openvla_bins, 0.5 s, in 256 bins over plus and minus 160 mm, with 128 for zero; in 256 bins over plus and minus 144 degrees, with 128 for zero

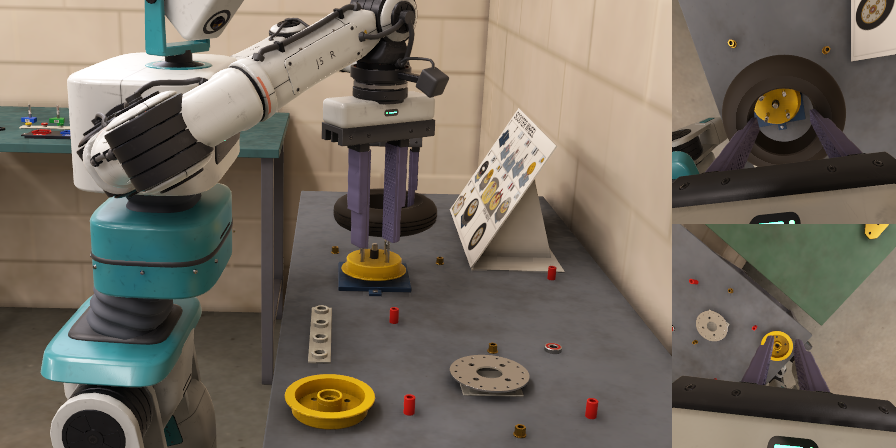R 48 11 1081, -2 95 30, -86 14 -50, 34. L 95 -38 1723, -1 95 30, 100 2 -3, 86. Base. Camera 1486, 2 -95 -30

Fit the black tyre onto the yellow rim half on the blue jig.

128 128 128 128 128 128 68 116 169 147 128 127 128 176 128 128 128
